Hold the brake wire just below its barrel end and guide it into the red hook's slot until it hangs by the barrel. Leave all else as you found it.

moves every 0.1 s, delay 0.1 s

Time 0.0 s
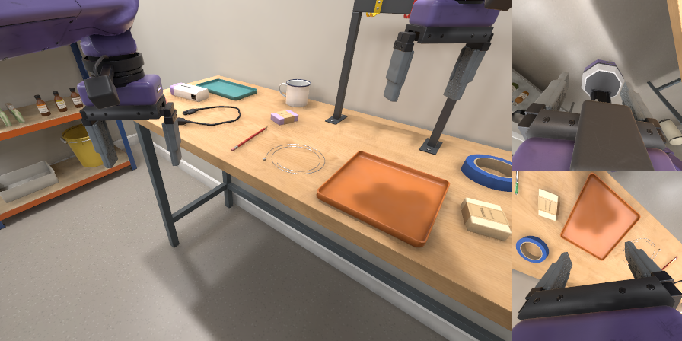C535 R567534351500600500400500494094e565519277 L453556336500600500600500506094e438510254

hold
R500498500 L500498500
R500494500e500494500 L500494500e500494500
R500488500e500488500 L500488500e500488500
R500481500e500480499 L500482500e500480500
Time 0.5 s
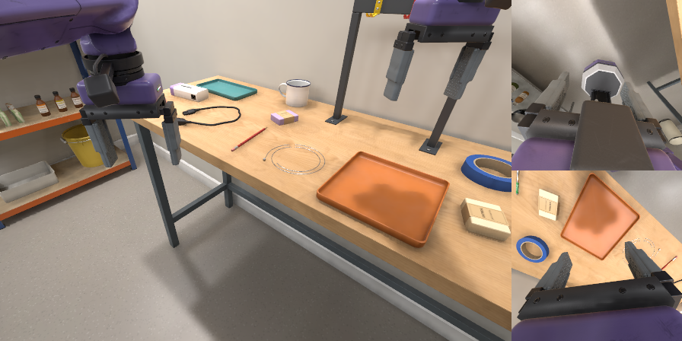C535 R567534351500600500400500494094e565519277 L453555336500600500600500506094e438510254

R500475499e500477501 L500476499e500476500
R500470500e500477504 L500470500e500474500
R500468500e500478506 L500467500e500474501
R500470500e500477505 L500469500e500474501
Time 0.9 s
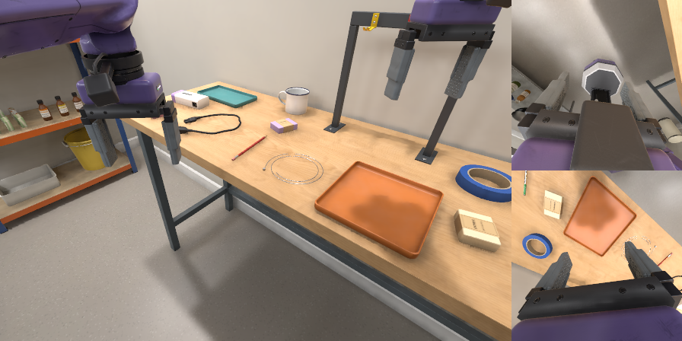C535 R567533351500600500400500494094e565520279 L453554336500600500600500506094e438510254

R500472500e500476503 L500472500e500474500
R500473500e500475501 L500474500e500474500
R500474500e500473500 L500475500e500474500
R500474500e500473500 L500474500e500474500
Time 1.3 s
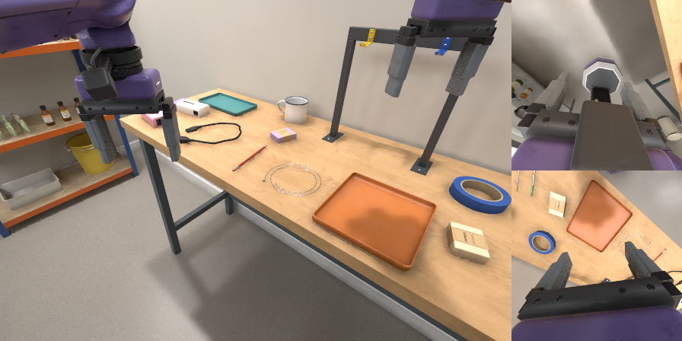C535 R567532351500600500400500494094e565520279 L453554336500600500600500506094e438510254

R500473500e500474500 L500473500e500474500
R500474500e500473500 L500474500e500473500
R500474500e500473499 L500474500e500473500
R500474500e500473499 L500474500e500473500
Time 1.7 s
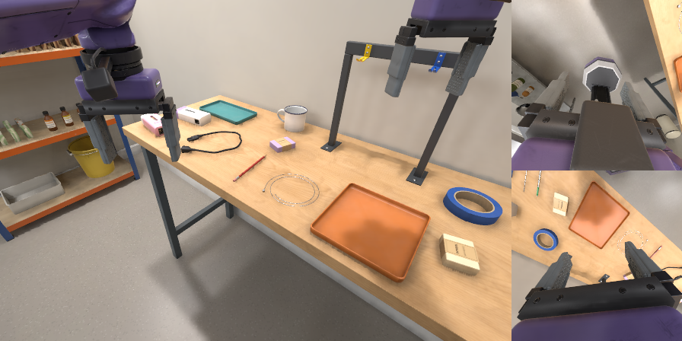C535 R567532351500600500400500494094e565520279 L453554336500600500600500506094e438510254

R500474500e500473500 L500474500e500473499
R500473500e500474501 L500473499e500473500
R500473500e500474501 L500473499e500473500
R500474500e500473500 L500474500e500473500
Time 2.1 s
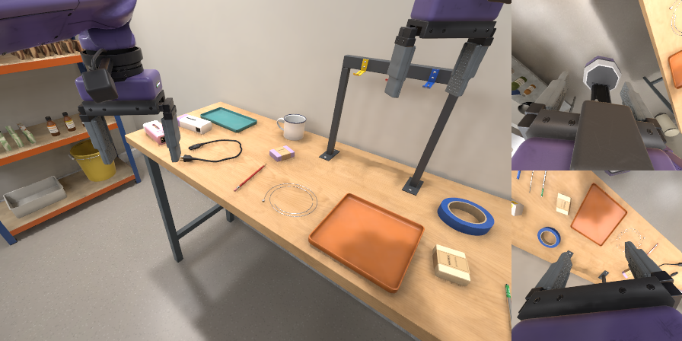C535 R567532351500600500400500494094e565520279 L453554336500600500600500506094e438510254

R500474500e500473499 L500474500e500473500
R500474500e500472499 L500475500e500473500
R500476500e500470496 L500477500e500473499
R500482500e500472494 L500482500e500476499
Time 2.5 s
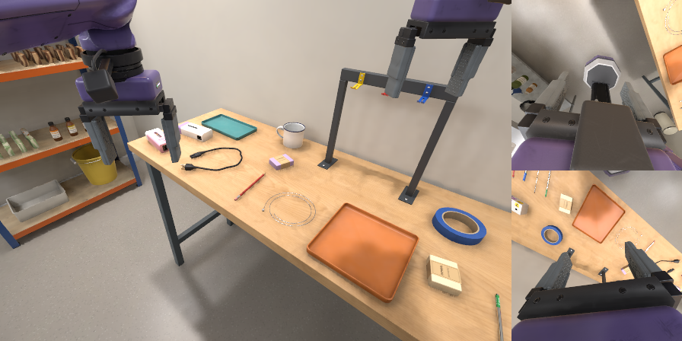C535 R567533351500600500400500494094e565520279 L453554336500600500600500506094e438510254

R500489500e500481495 L500489500e500484499
hold
R500498500
hold
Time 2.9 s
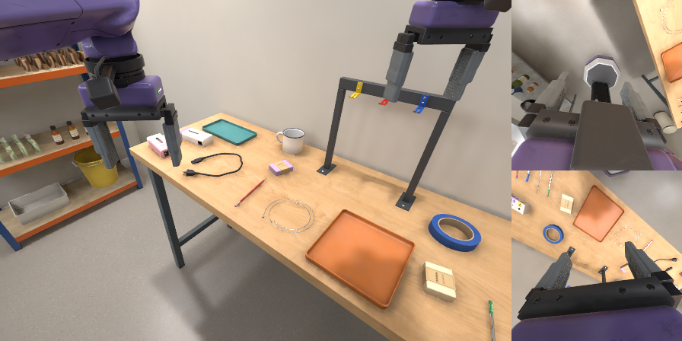C535 R567534351500600500400500494094e565519278 L453556336500600500600500506094e438510254

hold
hold
R493510503500501500500
R484522508501502500491
R475536514501504500500
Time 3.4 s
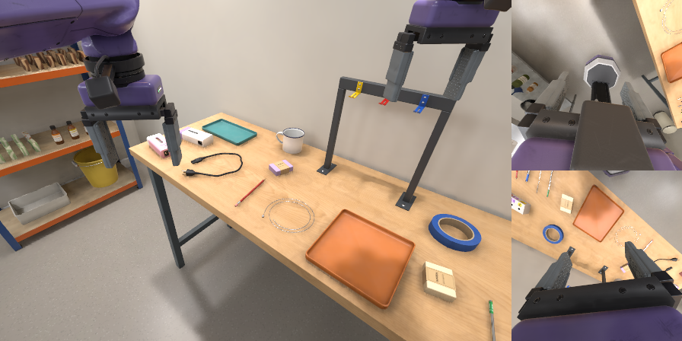C535 R565536352500600500400500494091e564518277 L453556336500600500600500506094e438510254

R468544518501504501491
R465549520501505501500
R463551521502505501489
R463552521502505501500
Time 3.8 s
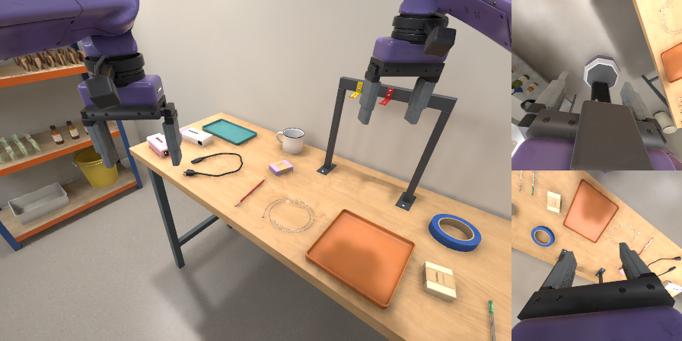C535 R555551358499600501400499499065e558518277 L453556336500600500600500506094e438510254

R463552521502505501488
R462552521502505501500
R462552521502505501488
R462552521502505501500
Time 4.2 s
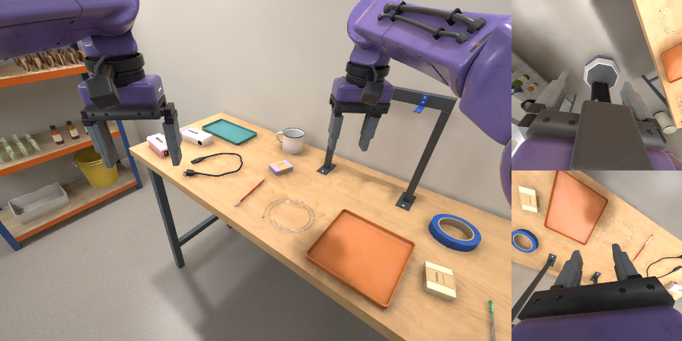C535 R543568365499600503400499506042e551522281 L453556336500600500600500506094e438510254

R462552521502505501489
R462553521502506501500
R462553521502506501491
R462553521502506502500
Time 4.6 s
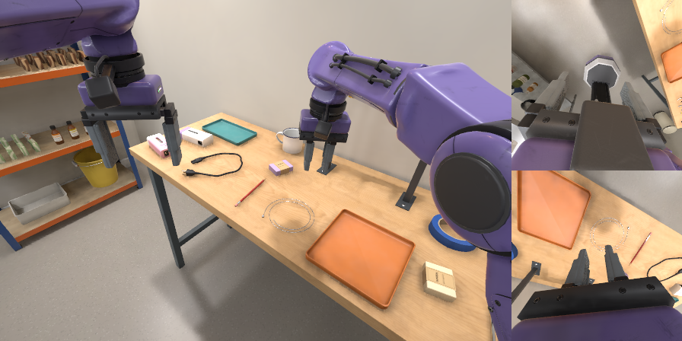C535 R530586372499600504401498512021e544530288 L453556336500600500600500506094e438510254

R462552521502506502493
R462552521502507502500
R463553520502507501500
R464551519502508501500
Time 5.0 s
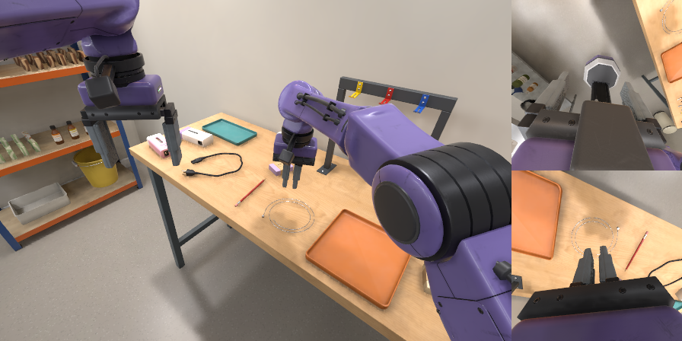C535 R517604379498600506402496519014e538543296 L453556336500600500600500506094e438510254

R468548518503508502500
R474539514503508502500
R481530510503507502497
R489517506502505501497 L500499499
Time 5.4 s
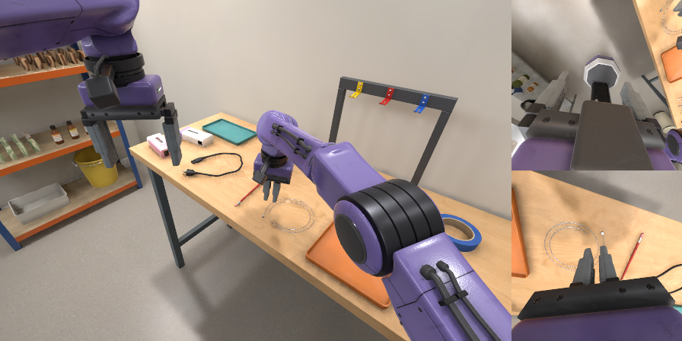C535 R507620385497600509404495528014e535557300 L453556336500600500600500506094e438510254

R495508503
hold
hold
hold
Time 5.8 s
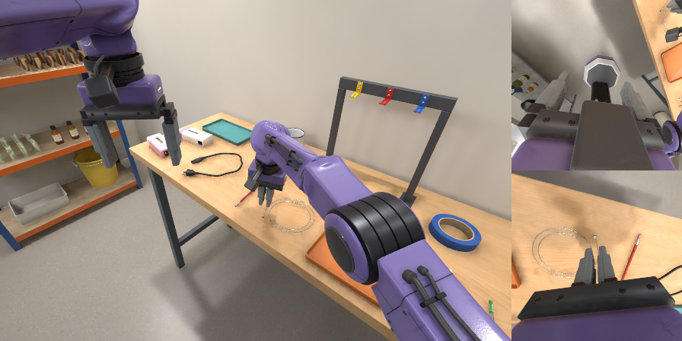C535 R505623386497599510405494531011e534560301 L453556336500600500600500506094e438510254

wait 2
R497507494499499500500
R495514489497499499500e500498499
R495521487496498498500e501503502
R496523489495498498500
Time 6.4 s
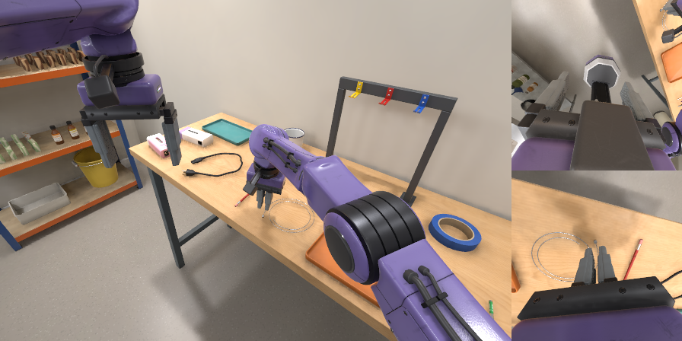C535 R504626383497600508405495530011e534559301 L453555336500600500600500506094e438510254

R498522494
R499519497
R500513499
R500509499
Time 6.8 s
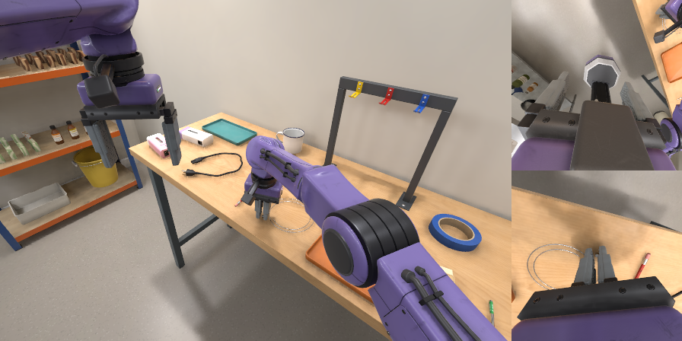C535 R504633381498600504404497529011e534563302 L453555336500600500600500506094e438510254

hold
R500502500
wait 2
R500501500500500500497
hold
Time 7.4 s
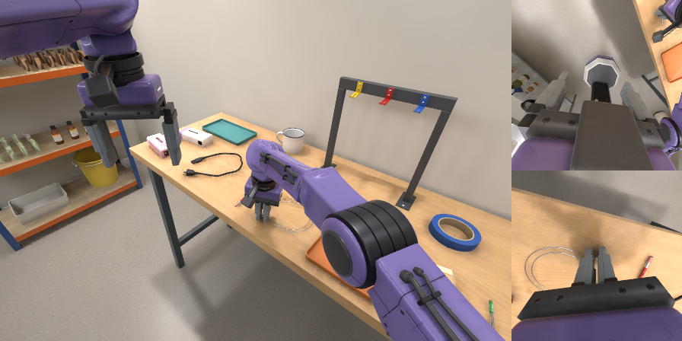C535 R504634382499600504404497529011e534563302 L453555336500600500600500506094e438510254

R500501500500500500497
hold
R500500499
R500498496
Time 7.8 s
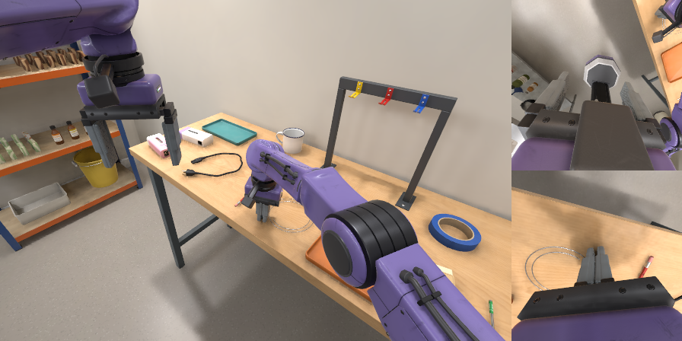C535 R504634381499600504404498529006e534563302 L453555336500600500600500506094e438510254

R500497491
R500497485500500500507e504473494
R500498480e508469493
R500498477e510468492
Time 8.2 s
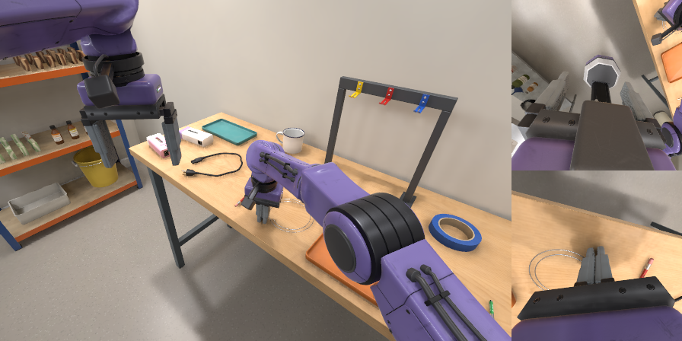C535 R504634378499600505404498529006e535555300 L453555336500600500600500506094e438510254

R500499477500500500507e509471492
R500500480e508478493
R500501484
R500501490499499500500
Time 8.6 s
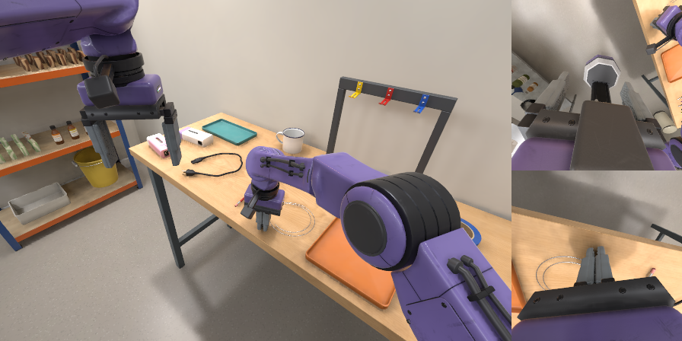C535 R504634371499600505404497529006e537547297 L453555336500600500600500506094e438510254

R500501495
hold
hold
hold
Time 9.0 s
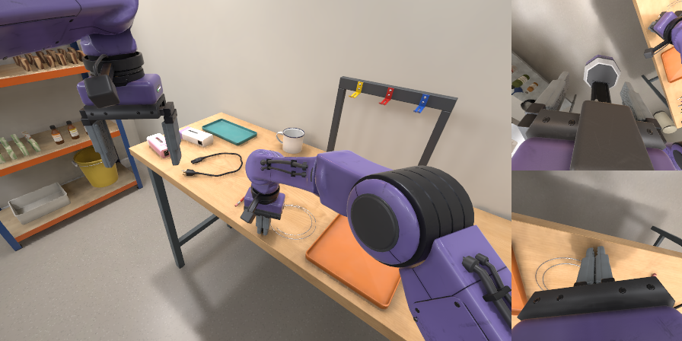C535 R504634369499600504404498528006e538546297 L453555336500600500600500506094e438510254

R500500500500500500510
R500500500500500500506
hold
hold
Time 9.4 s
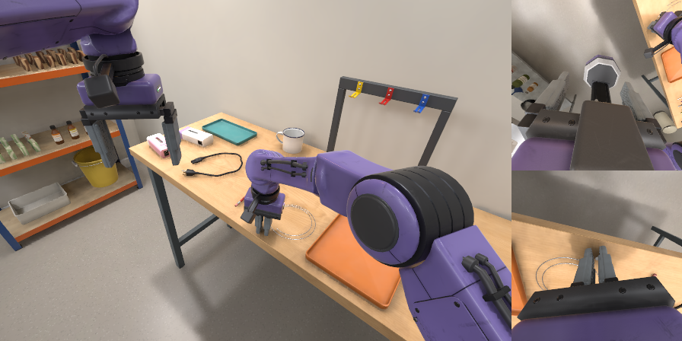C535 R504634369499600504404498528012e538546297 L453555336500600500600500506094e438510254

R500499500
R500494500
R500487502
R502480508
R504477515501499500500
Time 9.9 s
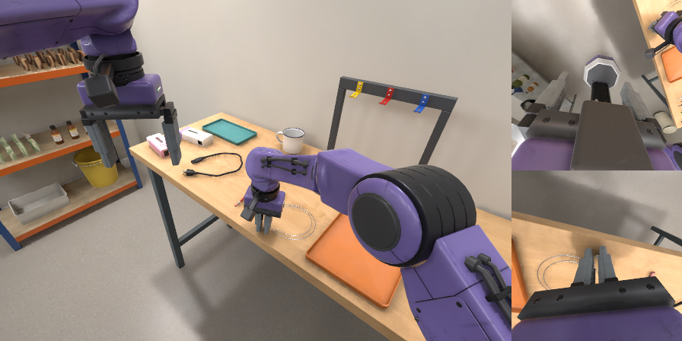C535 R504631370499600504404498528012e538545297 L453555336500600500600500506094e438510254

R506478522
R507482526501498500500
R507488526
R507493523
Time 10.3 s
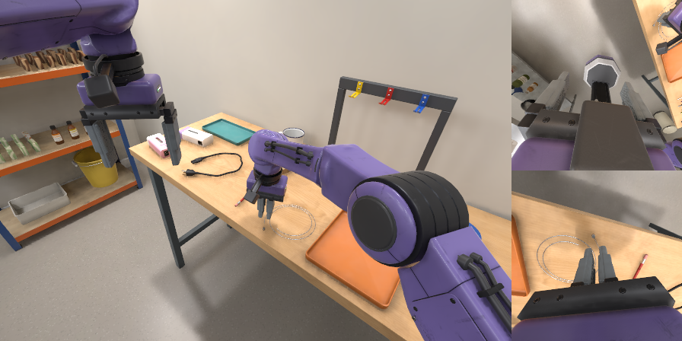C535 R506624378498600505404497526012e539551300 L453555336500600500600500506094e438510254

R505496515
hold
R500499502
hold
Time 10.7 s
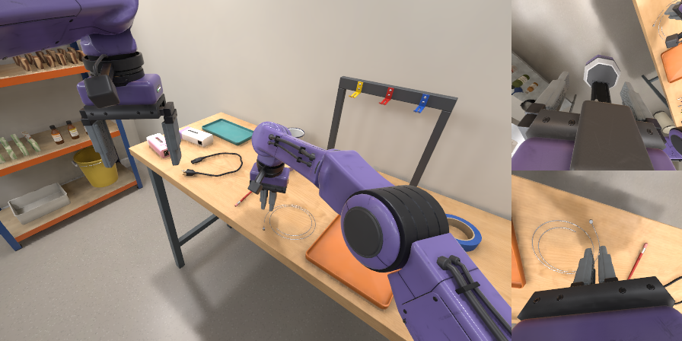C535 R507623382498600505404497526012e539556302 L453555336500600500600500506094e438510254

hold
hold
R496507496499497500500
R493514492498493499500
R491521490496490499500
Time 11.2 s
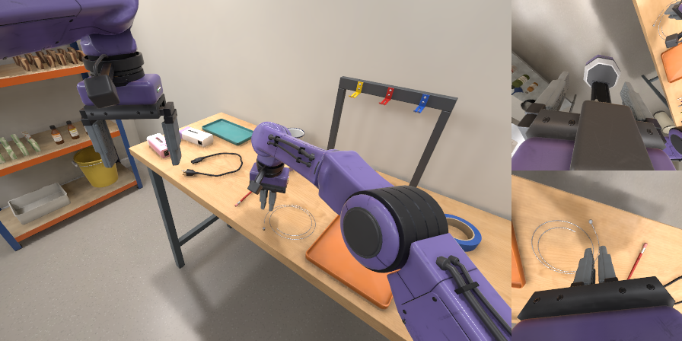C535 R506624381498600505403497525012e538556302 L453555336500600500600500506094e438510254

R493523491496489498500
R496521495
R498518498
R500514499
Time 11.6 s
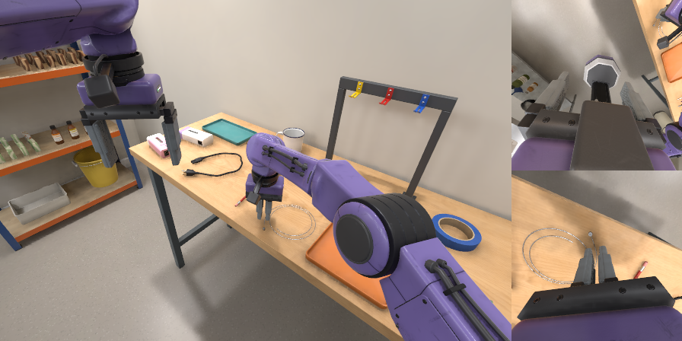C535 R504631378500600501401500514012e537561303 L453555336500600500600500506094e438510254

R500511499
R500507500
hold
hold
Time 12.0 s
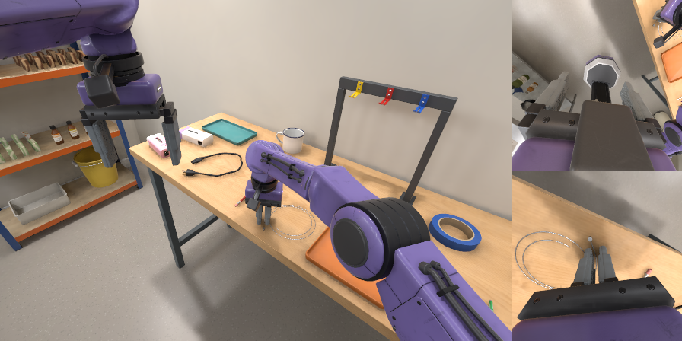C535 R504634379500600501401500514012e537562303 L453555336500600500600500506094e438510254

hold
R500503500499500500497
hold
R500503500500500500497
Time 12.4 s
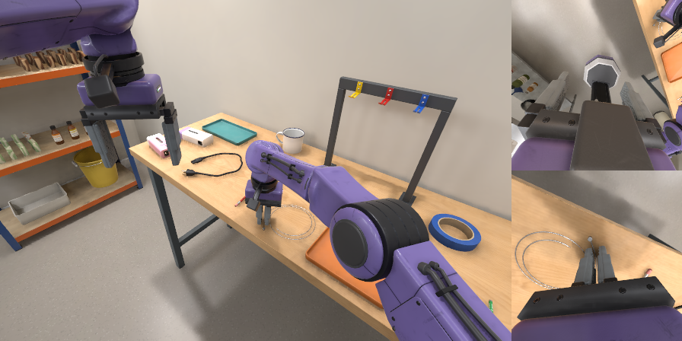C535 R504634379500600500401500514009e537563303 L453555336500600500600500506094e438510254

hold
R500502501500500500497
R500497501
R500491501
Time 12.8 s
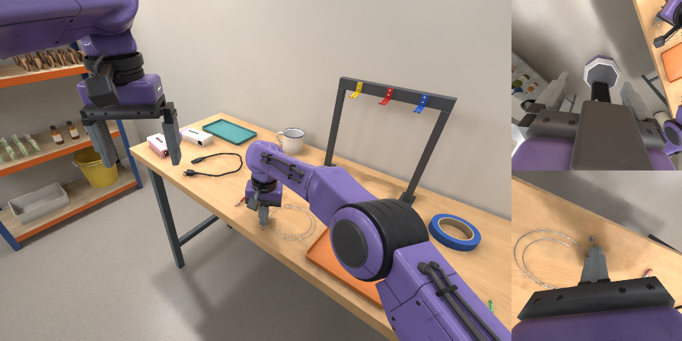C535 R504634379500600500401500514000e537563303 L453555336500600500600500506094e438510254

R500482501
R500474500
R500472499
R500475499
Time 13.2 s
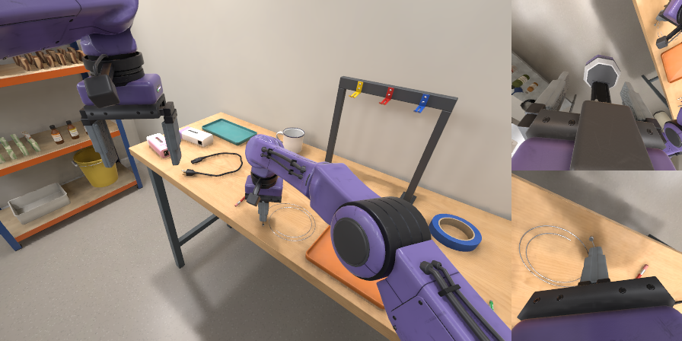C535 R504628379500600500401500514000e537560302 L453555336500600500600500506094e438510254

R500483500
hold
hold
hold
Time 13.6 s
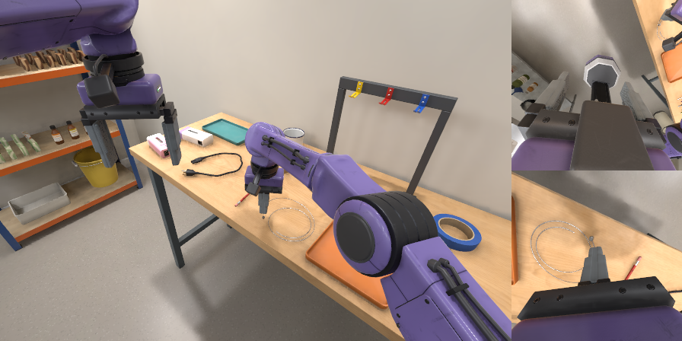C535 R504623378500600500401500514000e537558302 L453555336500600500600500506094e438510254

hold
hold
hold
hold
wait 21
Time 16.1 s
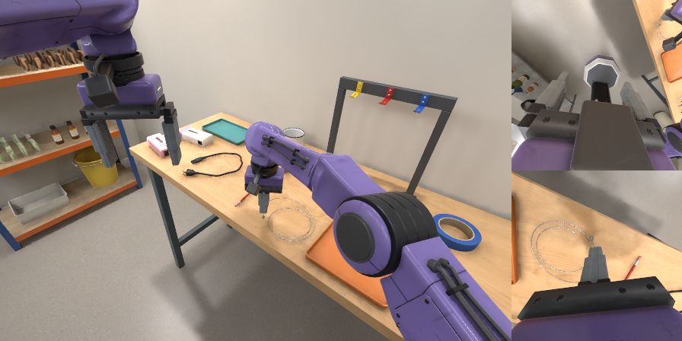C535 R504623378500600500401500514000e537558302 L453555336500600500600500506094e438510254

hold
hold
hold
hold
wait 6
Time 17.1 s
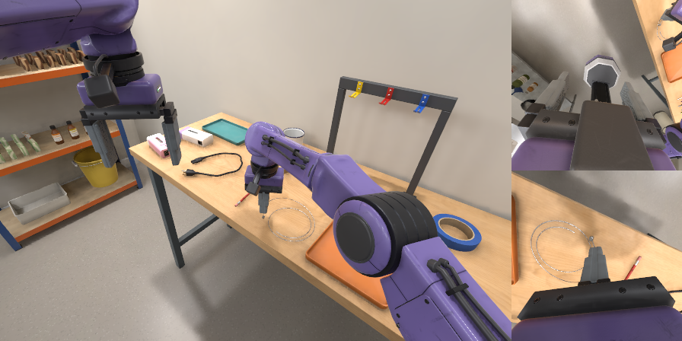C535 R504623378500600500401500514000e537558302 L453555336500600500600500506094e438510254

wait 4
R500487500501504504500
R500475500502508509500
R501461500503513513500
R501455499503516516500
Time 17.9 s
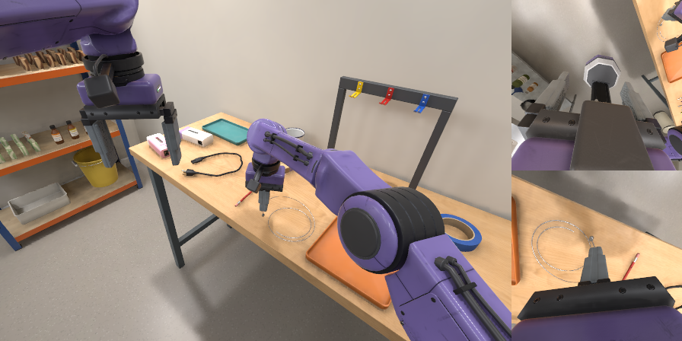C535 R504618378494600501402494519000e541551300 L453555336500600500600500506094e438510254

R502449499503519519500
R502447500504521521500
R504448501504522523500
R505451501504522523500
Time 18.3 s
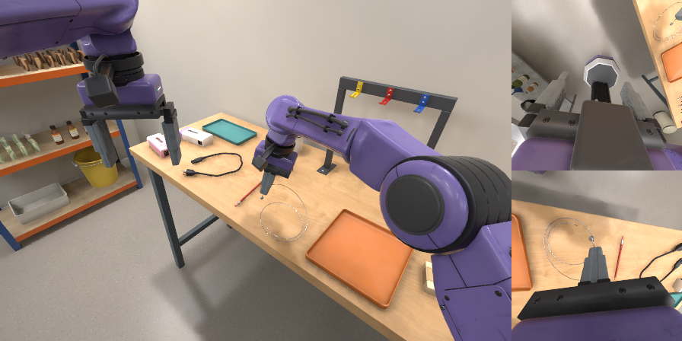C535 R505601379474596510412472540000e550536294 L453555336500600500600500506094e438510254

R508455501504522523500
R510458502504522523500
R512461503504522523500
R515464504504522523500
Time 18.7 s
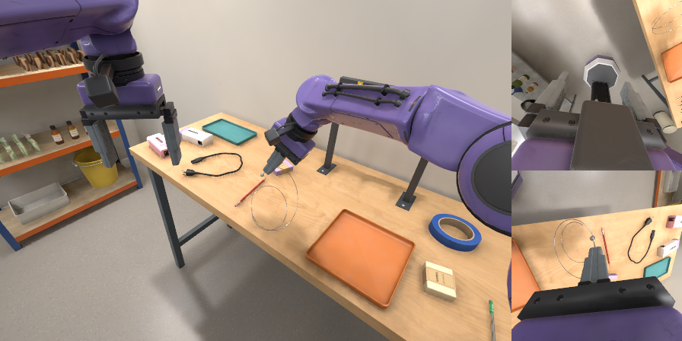C535 R507586379453585524436449558000e561526287 L453555336500600500600500506094e438510254

R517468505504522522500
R520471505504523522500
R523475506504523522500
R526477507504522523500
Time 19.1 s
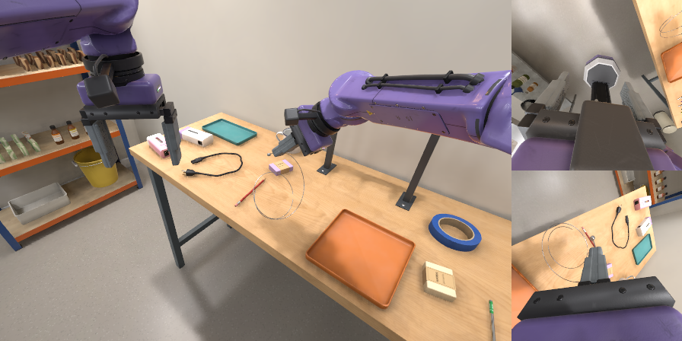C535 R513575381442569542469433568000e572521278 L453555336500600500600500506094e438510254

R528480508504522523500
R530482509504522523500
R533485510504522522500
R535487511504522522500
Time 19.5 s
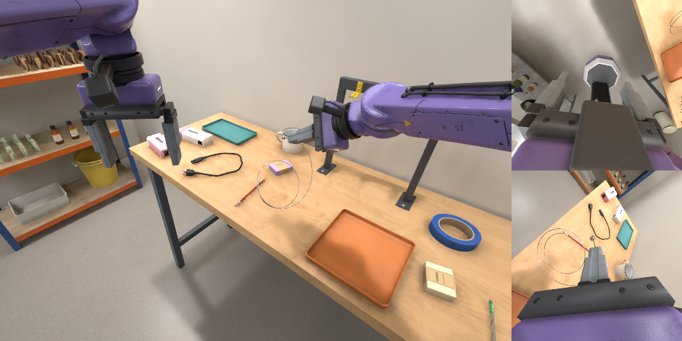C535 R523568384439550561507427568000e585521273 L453555336500600500600500506094e438510254

R537488512504522522500
R539490513504523523500
R540493514504523523500
R542495514504523523500
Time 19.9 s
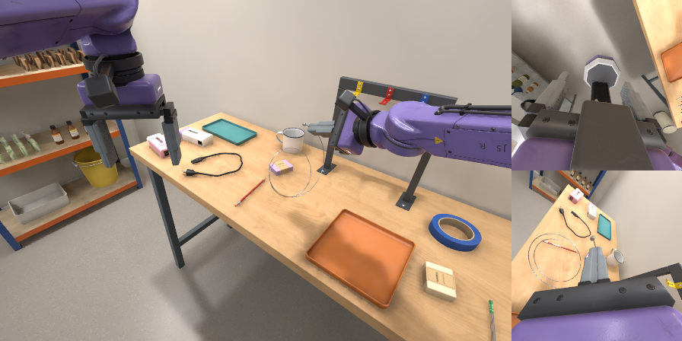C535 R535564388446532578543430558000e601529271 L453555336500600500600500506094e438510254

R543496515504522522500
R544496515504522522500
R545497516504523523500
R545498516504523523500e521544505
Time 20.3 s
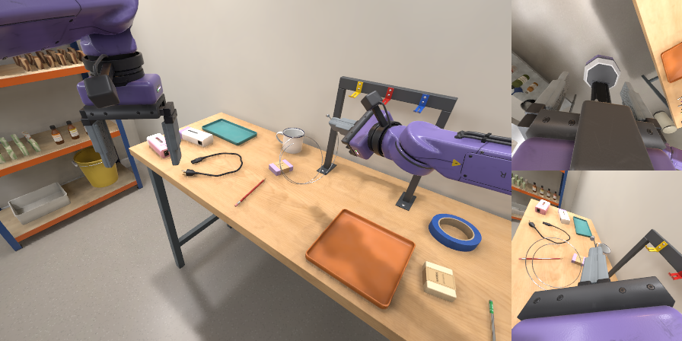C535 R549563393462516591572444540000e615547272 L453555336500600500600500506094e438510254

R544498516505523523500e512533506
R541498516505523523500e505523508
R538499517505523523500
R535500517505522523500
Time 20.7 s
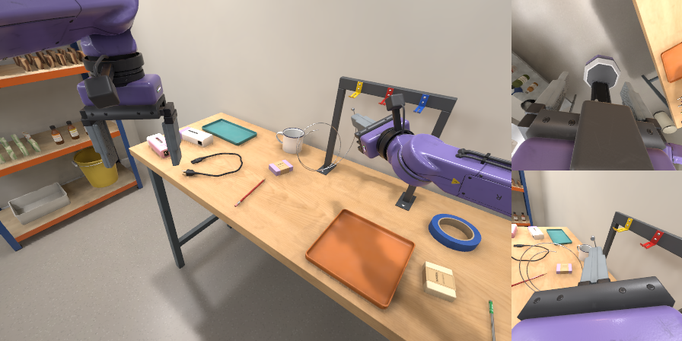C535 R564563399486504599593465515000e618557274 L453556336500600500600500506094e438510254

R529501516504521521500
R524501514504519519500
R517501511503516516500
R512501509502514513500
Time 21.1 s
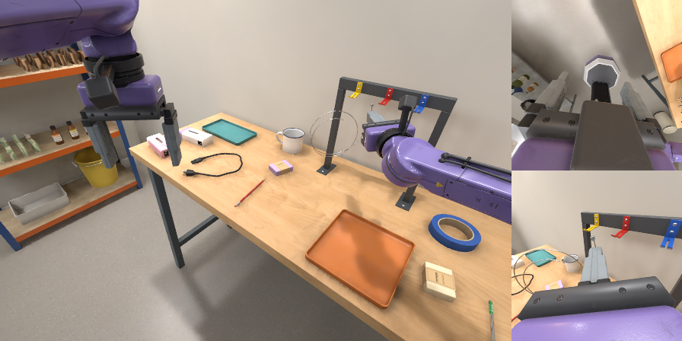C535 R575563404509499600599489491000e614559279 L453556336500600500600500506094e438510254

R508500507502511510500
R505499505501508508500
hold
R501500501
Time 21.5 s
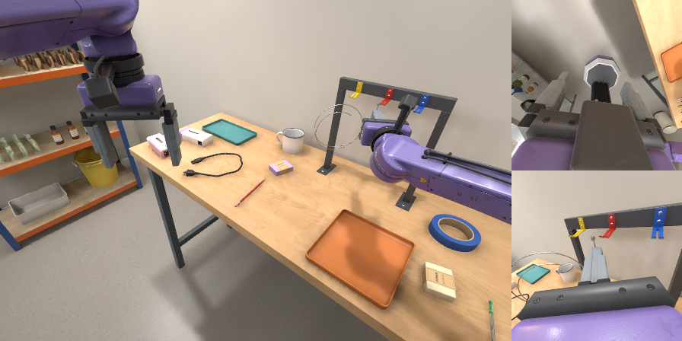C535 R578563406522499598598501478000e611558283 L453556336500600500600500506094e438510254

hold
hold
hold
hold
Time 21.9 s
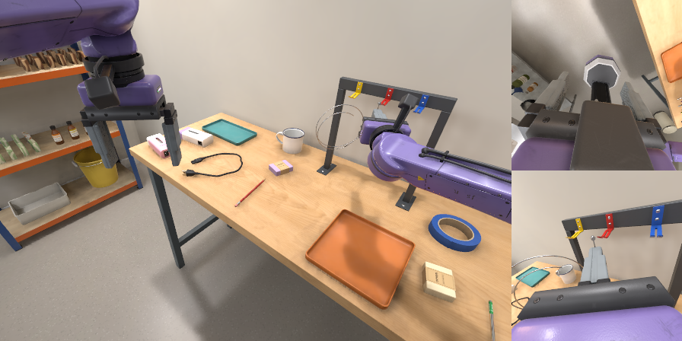C535 R578563407522499597597502478000e611558283 L453556336500600500600500506094e438510254

hold
hold
hold
hold
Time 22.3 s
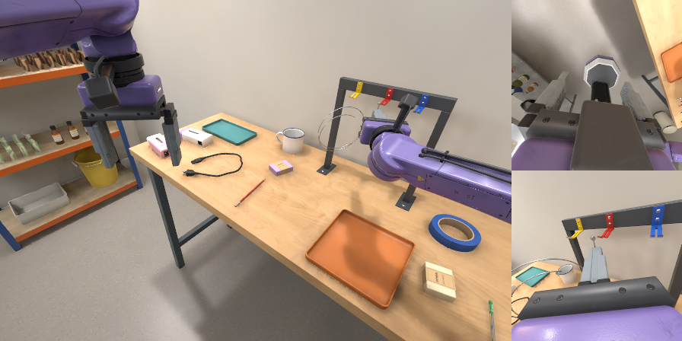C535 R578563407522499597597502478000e611558283 L453556336500600500600500506094e438510254

hold
hold
hold
hold
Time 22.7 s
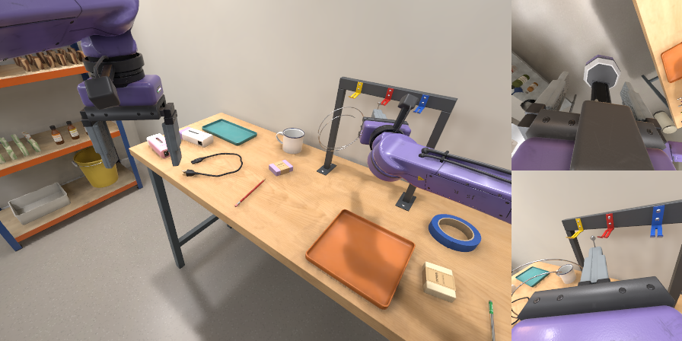C535 R578563407522499597597502478000e611558283 L453556336500600500600500506094e438510254

hold
hold
hold
hold
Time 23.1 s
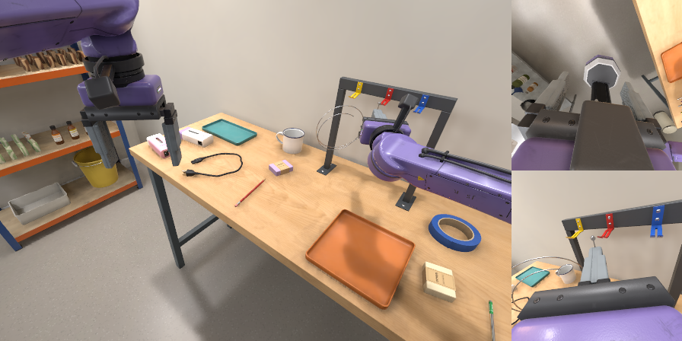C535 R578563407522499597597502478000e611558283 L453556336500600500600500506094e438510254

hold
hold
hold
hold
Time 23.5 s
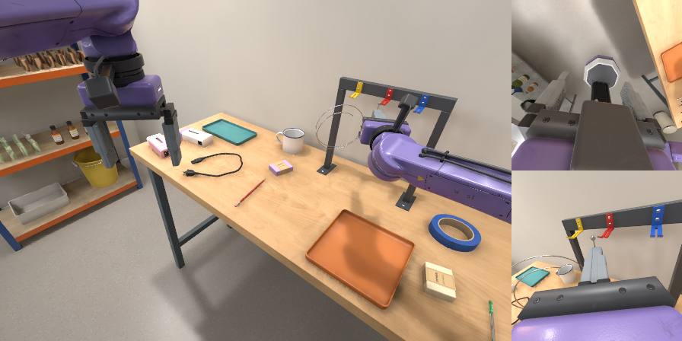C535 R578563407522499597597502478000e611558283 L453556336500600500600500506094e438510254

hold
hold
hold
hold
